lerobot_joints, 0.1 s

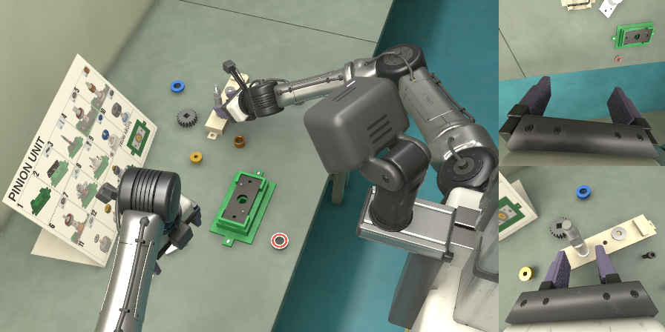R joints 55 61 -77 77 29 -33 -114, 638 -530 78, 74 -21 -64, -27 -96 0, 44. L joints 99 19 -78 97 98 -99 -117, 491 6 399, 4 -8 -100, -29 -96 6, 94. Torso joints 451. Base. Camera 156 364 1285, 25 -50 -83, -93 -35 -6
{"right_j1.pos": 54.9, "right_j2.pos": 61.3, "right_j3.pos": -77.4, "right_j4.pos": 77.0, "right_j5.pos": 28.8, "right_j6.pos": -32.6, "right_j7.pos": -114.1, "right_grip.pos": 46, "left_j1.pos": 98.6, "left_j2.pos": 18.6, "left_j3.pos": -78.0, "left_j4.pos": 96.6, "left_j5.pos": 98.4, "left_j6.pos": -98.8, "left_j7.pos": -116.9, "left_grip.pos": 100, "t1.pos": 450.8, "forward.pos": 0.0, "left.pos": 0.0, "turn_left.pos": 0.0}

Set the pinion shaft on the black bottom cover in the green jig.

{"right_j1.pos": 56.0, "right_j2.pos": 59.2, "right_j3.pos": -78.2, "right_j4.pos": 72.7, "right_j5.pos": 30.9, "right_j6.pos": -30.9, "right_j7.pos": -116.4, "right_grip.pos": 46, "left_j1.pos": 98.6, "left_j2.pos": 18.6, "left_j3.pos": -78.0, "left_j4.pos": 96.6, "left_j5.pos": 98.4, "left_j6.pos": -98.8, "left_j7.pos": -116.9, "left_grip.pos": 100, "t1.pos": 450.8, "forward.pos": 0.0, "left.pos": 0.2, "turn_left.pos": 0.0}
